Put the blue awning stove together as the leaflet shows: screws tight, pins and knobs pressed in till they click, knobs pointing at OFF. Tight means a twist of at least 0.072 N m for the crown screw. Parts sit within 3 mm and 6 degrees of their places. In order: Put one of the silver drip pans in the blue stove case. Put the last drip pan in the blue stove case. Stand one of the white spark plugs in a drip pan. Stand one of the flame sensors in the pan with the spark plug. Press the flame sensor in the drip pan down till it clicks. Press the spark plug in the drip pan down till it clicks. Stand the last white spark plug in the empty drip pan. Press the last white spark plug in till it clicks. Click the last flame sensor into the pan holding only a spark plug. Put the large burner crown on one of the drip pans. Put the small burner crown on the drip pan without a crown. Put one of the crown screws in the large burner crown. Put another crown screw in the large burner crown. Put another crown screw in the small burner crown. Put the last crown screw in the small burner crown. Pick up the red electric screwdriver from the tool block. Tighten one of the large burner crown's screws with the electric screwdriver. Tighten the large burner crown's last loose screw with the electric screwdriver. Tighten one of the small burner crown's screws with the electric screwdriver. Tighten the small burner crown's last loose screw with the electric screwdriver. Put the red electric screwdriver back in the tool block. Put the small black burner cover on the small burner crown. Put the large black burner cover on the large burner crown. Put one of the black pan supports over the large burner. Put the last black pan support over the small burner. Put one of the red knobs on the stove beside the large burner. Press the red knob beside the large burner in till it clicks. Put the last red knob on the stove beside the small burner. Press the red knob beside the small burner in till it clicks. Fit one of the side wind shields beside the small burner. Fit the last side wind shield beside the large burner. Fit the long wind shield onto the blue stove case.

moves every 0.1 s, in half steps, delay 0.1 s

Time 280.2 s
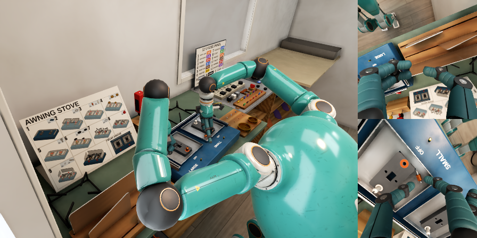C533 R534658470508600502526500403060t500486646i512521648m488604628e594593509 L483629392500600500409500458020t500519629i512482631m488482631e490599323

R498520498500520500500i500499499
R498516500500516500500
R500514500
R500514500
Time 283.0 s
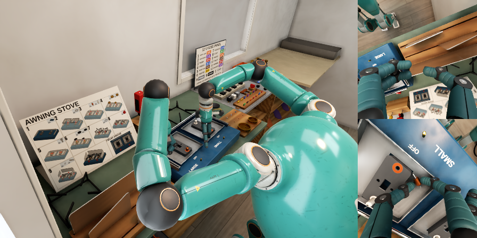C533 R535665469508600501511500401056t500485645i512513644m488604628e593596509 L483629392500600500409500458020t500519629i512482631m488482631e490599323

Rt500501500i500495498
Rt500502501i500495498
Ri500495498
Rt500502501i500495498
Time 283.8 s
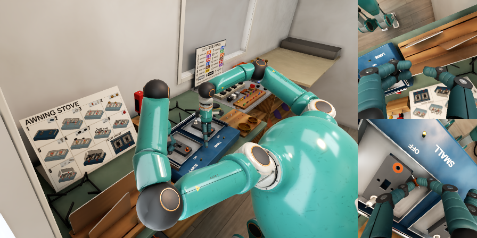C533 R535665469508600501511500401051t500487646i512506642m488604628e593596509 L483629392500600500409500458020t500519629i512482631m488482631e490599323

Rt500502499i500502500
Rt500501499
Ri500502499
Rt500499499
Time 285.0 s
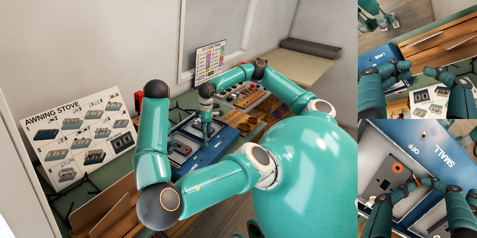C533 R535665469508600501511500401053t500488643i512513643m488604628e593596509 L483629392500600500409500458020t500519629i512482631m488482631e490599323

Ri500500501
Ri500501501
hold
Ri500501501
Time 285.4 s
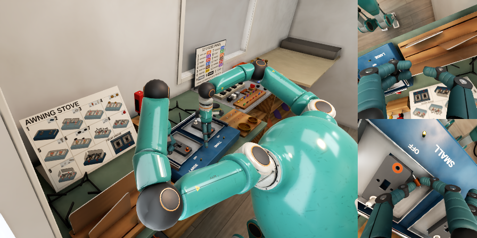C533 R535665469508600501511500401053t500488644i512513644m488604628e593596509 L483629392500600500409500458020t500519629i512482631m488482631e490599323

R500502500504500502500i500501501
R502504502508500506500i500501501
R502504502510500506500i500501501
R502506502510500506500i500501501
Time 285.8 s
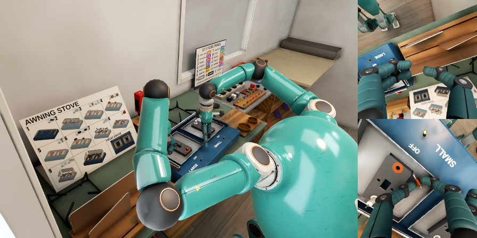C533 R535665470505600505511504401054t500489644i512514645m488604628e594595509 L483629392500600500409500458020t500519629i512482631m488482631e490599323

R500506500508500504500t500499500
R500506502t500499501
Ri500502501
hold
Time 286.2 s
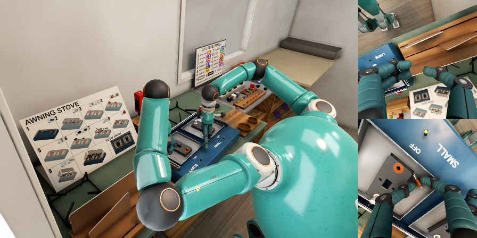C533 R535665470503600509511509401055t500487645i512514645m488604628e593594509 L483629392500600500409500458020t500519629i512482631m488482631e490599323

hold
R498504500
R496504500t500500499
hold
R498502500i500501501
Rt500499500
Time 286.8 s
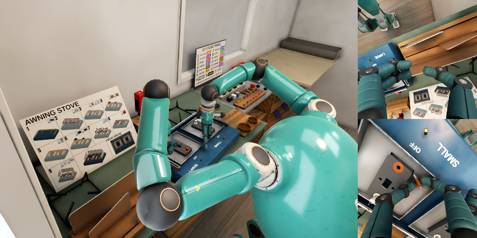C533 R535665469503600509511509401054t500487644i512514645m488604628e593594509 L483629392500600500409500458020t500519629i512482631m488482631e490599323

Rt500499501
Ri500498500
Ri500495498
hold
Rt500501500
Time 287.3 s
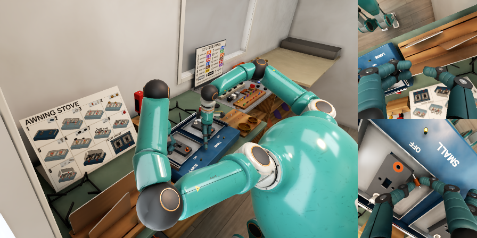C533 R534665469503600509511509401054t500487645i512511644m488604628e593594508 L483629392500600500409500458020t500519629i512482631m488482631e490599323

Rt500502499i500497499
Ri500497499
Rt500503499
Rt500504498i500496498
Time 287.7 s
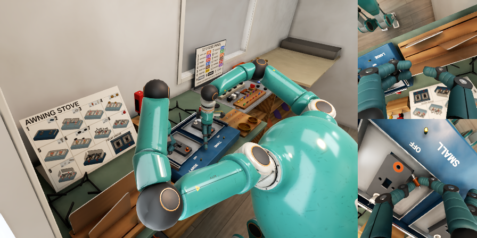C533 R534665470503600509511509401053t500487644i512510643m488604628e593594508 L483629392500600500409500458020t500519629i512482631m488482631e490599323

Rt500505498
Rt500505498
Rt500505498
Rt500505498
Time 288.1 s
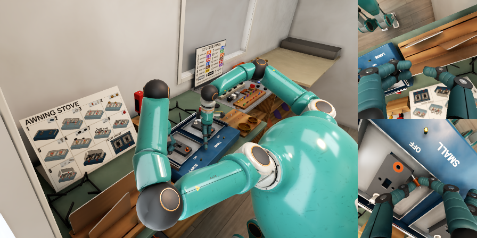C533 R534665469503600509511509401051t500488644i512510643m488604628e593594508 L483629392500600500409500458020t500519629i512482631m488482631e490599323

hold
hold
R500494500i500495498e500490496
R500486500
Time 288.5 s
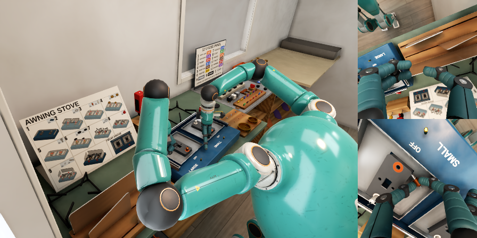C533 R534665469503600509511509401051t500489644i512510643m488604628e593594508 L483629392500600500409500458020t500519629i512482631m488482631e490599323

R498480500
R498482500498500502500
R498488502492496506500
R500494502486492512500
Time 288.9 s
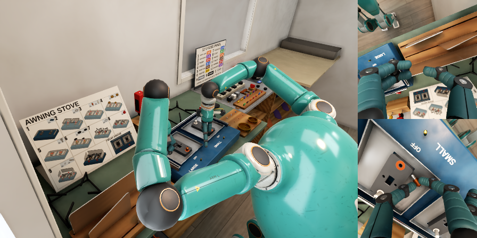C533 R534662469502600508511508401051t500489644i512510643m488604628e594592508 L483629392500600500409500458020t500519629i512482631m488482631e490599323

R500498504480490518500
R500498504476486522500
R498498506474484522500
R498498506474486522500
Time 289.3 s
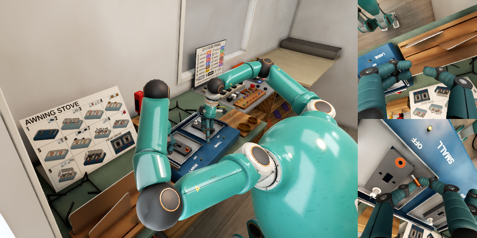C533 R534661470488599491520494402051t500489644i512510643m488604628e602595515 L483629392500600500409500458020t500519629i512482631m488482631e490599323

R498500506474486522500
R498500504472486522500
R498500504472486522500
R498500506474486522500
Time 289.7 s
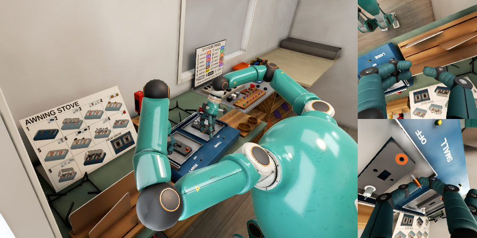C533 R533660470474592469533478408051t500489644i512510643m488604628e614603522 L483629392500600500409500458020t500519629i512482631m488482631e490599323

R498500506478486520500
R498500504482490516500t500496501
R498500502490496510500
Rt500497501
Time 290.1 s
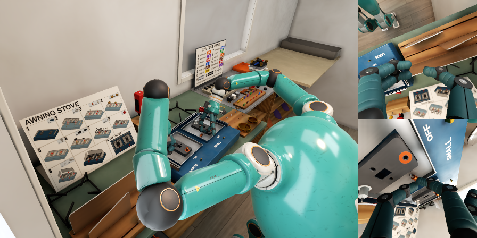C533 R532660471466581453544469415047t500491642i512506641m488604628e622612526 L483629392500600500409500458020t500519629i512482631m488482631e490599323

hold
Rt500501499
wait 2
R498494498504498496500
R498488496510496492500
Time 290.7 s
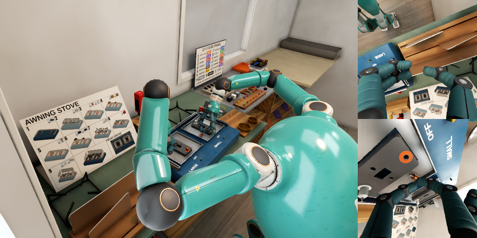C533 R532659471466581453544470415047t500490642i512505641m488604628e623613526 L483629392500600500409500458020t500519629i512482631m488482631e490599323

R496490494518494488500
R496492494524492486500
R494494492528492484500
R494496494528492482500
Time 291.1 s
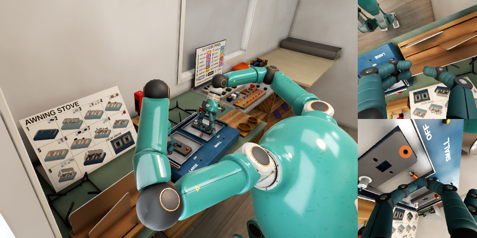C533 R531658470476590464546478414047t500490642i512505641m488604628e616607524 L483629392500600500409500458020t500519629i512482631m488482631e490599323

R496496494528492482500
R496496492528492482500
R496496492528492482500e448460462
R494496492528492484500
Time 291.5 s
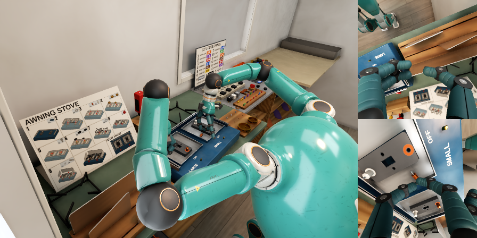C533 R531657469490598484549491414047t500490642i512505641m488604628e604600517 L483629392500600500409500458020t500519629i512482631m488482631e490599323

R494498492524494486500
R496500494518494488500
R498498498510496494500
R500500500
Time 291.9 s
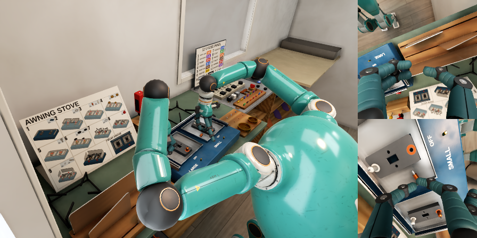C533 R530657468500600500553500415047t500490642i512505641m488604628e594594509 L483629392500600499409500458020t500519629i512482631m488482631e490598323

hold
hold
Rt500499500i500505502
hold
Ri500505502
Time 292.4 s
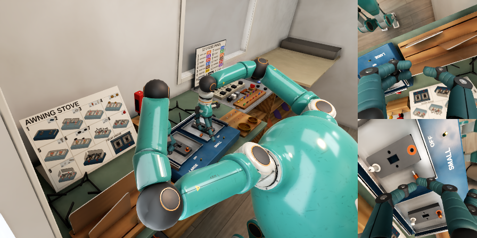C533 R530657468500600500553500415048t500490642i512506642m488604628e594593509 L483629392500600500409500458020t500519629i512482631m488482631e490598323

Ri500505502
Ri500505502
Rt500499500i500505502
Ri500504501
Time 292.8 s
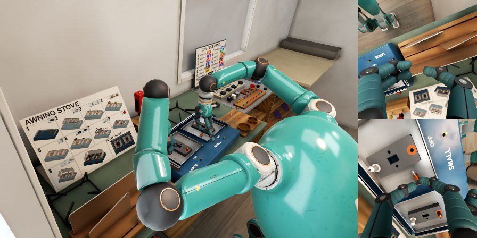C533 R530657468500600500553500415052t500489642i512512644m488604628e594593509 L483629392500600500409500458020t500519629i512482631m488482631e490598323

Rt500499501i500503501
Rt500499501i500503501
Rt500499501i500502501
Rt500498501
Rt500498501
R500502500
R498514502500494500500t500499501
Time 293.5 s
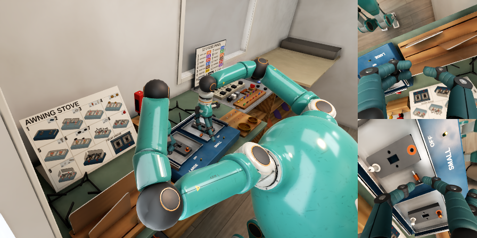C533 R530657468500600500553500415057t500487644i512517646m488604628e594593509 L483629392500600500409500458020t500519629i512482631m488482631e490598323

R496526504500490500500t500499501
R496528504500492500500
R498522502500496500500t500499501
R500518500500498500500
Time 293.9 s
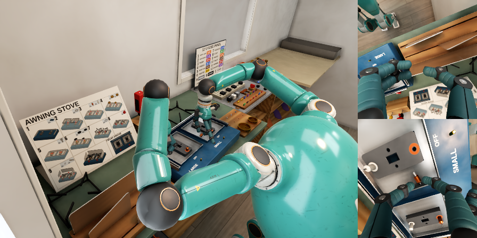C533 R529661469500600500558500418058t500485645i512517646m488604628e593596509 L483629392500600500409500458020t500519629i512482631m488482631e490598323

R500518500
hold
hold
hold
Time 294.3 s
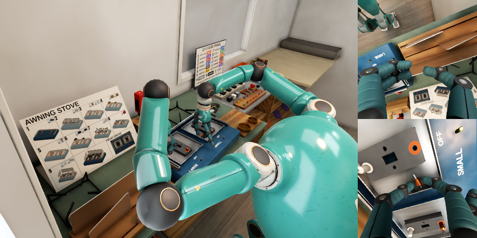C533 R529665469500600500558500419059t500485645i512517646m488604628e593598510 L483629392500600500409500458020t500519629i512482631m488482631e490598323

Ri500496499
Rt500504499
Rt500506498
Ri500496499
Ri500496499
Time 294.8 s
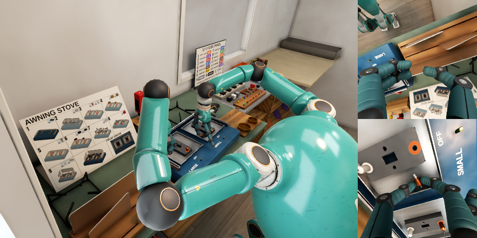C533 R529665469500600500558500419053t500489644i512514645m488604628e593598510 L483629392500600500409500458020t500519629i512482631m488482631e490598323

Rt500501499
Rt500501499i500496498
Rt500502499
hold
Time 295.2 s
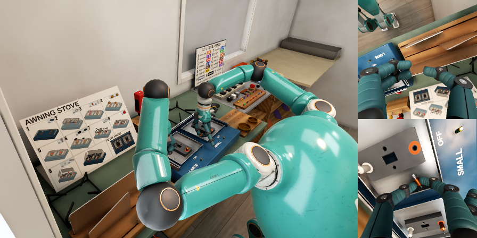C533 R529665469500600500558500419051t500490643i512511644m488604628e593598510 L483629392500600500409500458020t500519629i512482631m488482631e490598323

hold
R500494500i500498500
R500486500
R500482500
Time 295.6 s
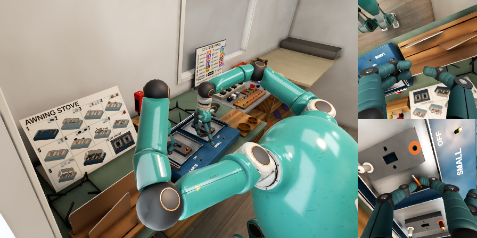C533 R529664469500600500558500419051t500490643i512511645m488604628e593598510 L483629392500600500409500458020t500519629i512482631m488482631e490598323

R500484500
R500490500
hold
hold
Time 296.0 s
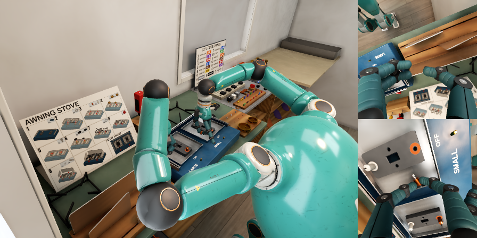C533 R529661469500600500558500419050t500490643i512511645m488604628e593596509 L483629392500600500409500458020t500519629i512482631m488482631e490598323

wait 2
R500508500
R500516500
R500518500
R500516500
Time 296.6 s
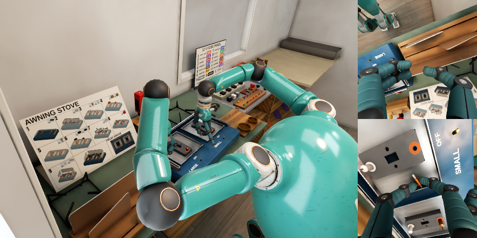C533 R529663469500600500558500419050t500490643i512511645m488604628e593597509 L483629392500600500409500458020t500519629i512482631m488482631e490598323

R500514500
R500510500
hold
hold
hold
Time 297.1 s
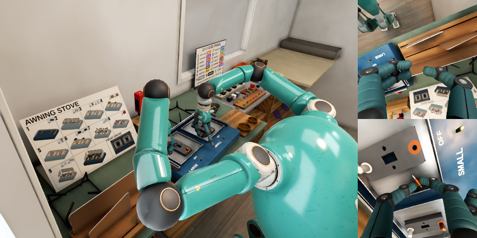C533 R529665469500600500558500419050t500491643i512511645m488604628e593598510 L483629392500600500409500458020t500519629i512482631m488482631e490598323

hold
hold
R502510500
R502512500
R500512502
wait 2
R502506500
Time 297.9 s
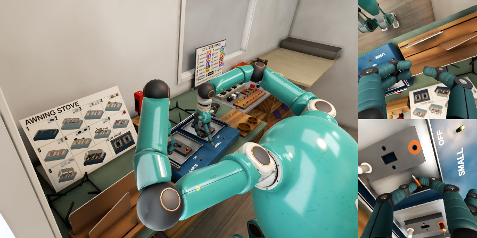C533 R529665469500600500558500419050t500491643i512511644m488604628e593598510 L483629392500600500409500458020t500519629i512482631m488482631e490598323

R502498500
R500490500
R500486500
R500482500
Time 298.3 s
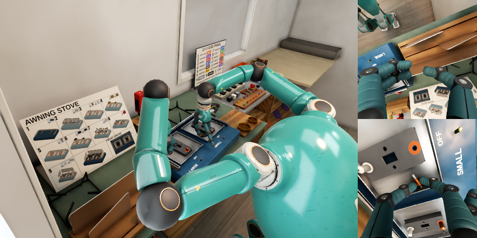C533 R529664469500600500558500419050t500490643i512512645m488604628e593598510 L483629392500600500409500458020t500519629i512482631m488482631e490598323

R500484500
R500490500
hold
hold
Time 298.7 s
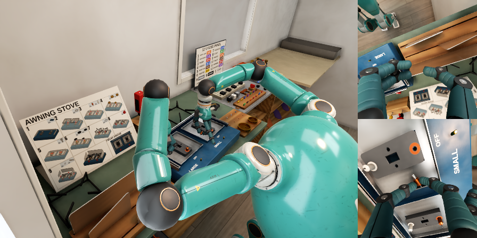C533 R529661469500600500558500419051t500490643i512512645m488604628e593596509 L483629392500600500409500458020t500519629i512482631m488482631e490598323

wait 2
R502498504490504504500
R504498506480508510500
R506498508474510514500
R506498508472510514500
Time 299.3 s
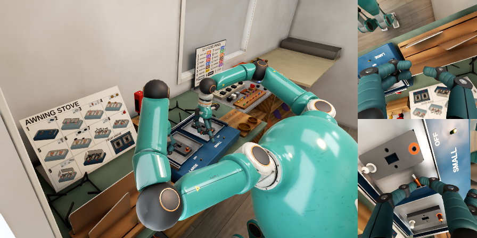C533 R530661469496600493556496417050t500490643i512512645m488604628e597598513 L483629392500600500409500458020t500519629i512482631m488482631e490598323

R506498510470512514500
R506498508468512514500
R506500508468512516500
R506500508468512516500
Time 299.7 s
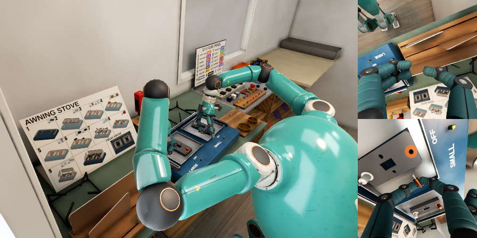C533 R531660470485595472550482415050t500490643i512512645m488604628e608604520 L483629392500600500409500458020t500519629i512482631m488482631e490598323

R506498508472510514500
R506500508476510512500
R506506506484506508500
R504508506492502504500
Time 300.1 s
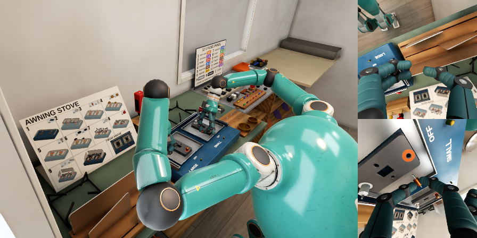C533 R532660471472584454545469416050t500490643i512512645m488604628e619612525 L483629392500600500409500458020t500519629i512482631m488482631e490598323

R504508504
R506504506
R506500508
R506496508
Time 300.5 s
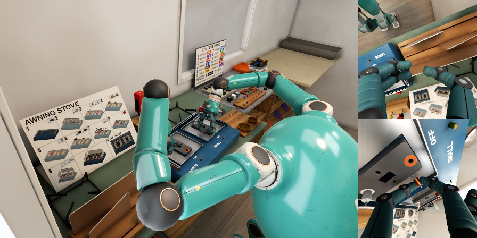C533 R533661473470582451545467417050t500490643i512512645m488604628e622614526 L483629392500600500409500458020t500519629i512482631m488482631e490598323

R506494508
R506496506
R506496508
R506496508
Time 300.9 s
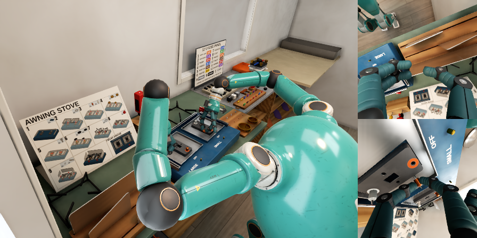C533 R534660474470582451545467417050t500491643i512511645m488604628e623614526 L483629392500600500409500458020t500519629i512482631m488482631e490598323

R506498508
R506500508
R506498506
R502496504
